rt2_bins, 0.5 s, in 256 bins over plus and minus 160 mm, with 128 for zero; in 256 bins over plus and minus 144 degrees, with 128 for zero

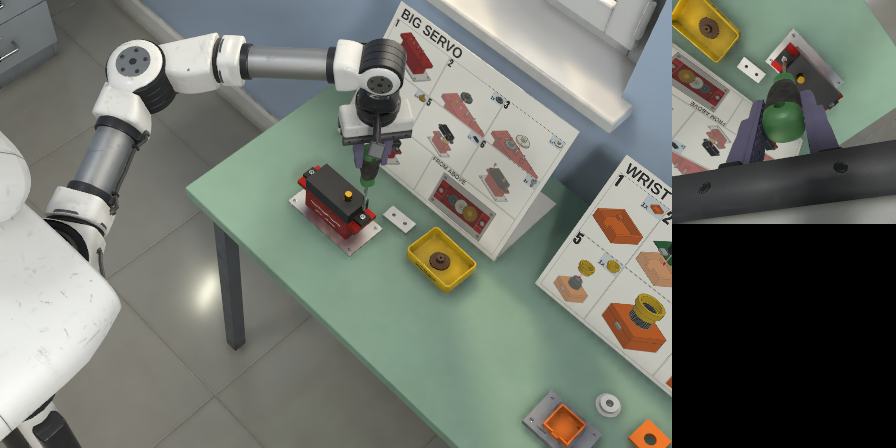R 783 -123 259, 1 0 -100, -79 62 -1, 31. Camera 7 -647 1494, 43 33 -84, 66 -75 5

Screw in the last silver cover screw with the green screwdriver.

0 131 128 128 127 128 184 205
